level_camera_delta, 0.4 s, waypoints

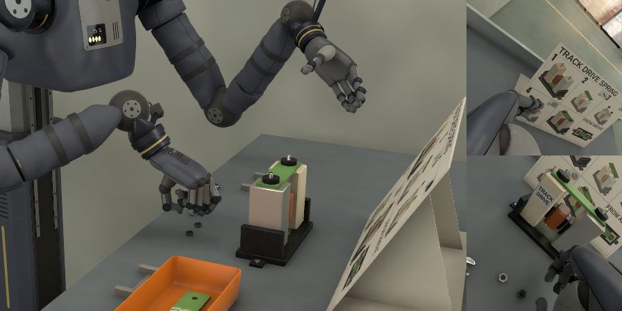R -64 541 1264, 1 100 0, 98 -1 -20, 12, tips 18 28 107, 17 66 107, 6 43 74, -10 40 66, -21 39 59. L 200 321 1407, -22 33 -92, -90 -44 5, 96, tips 15 12 123, 21 -106 124, 4 -106 125, -13 -107 122, -28 -104 102. Base. Camera 585, 1 32 95, 100 -3 0

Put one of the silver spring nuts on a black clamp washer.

R501550513500505502501t500500500i500500500m500500500r500500500l500500500 L500500500 B500500500
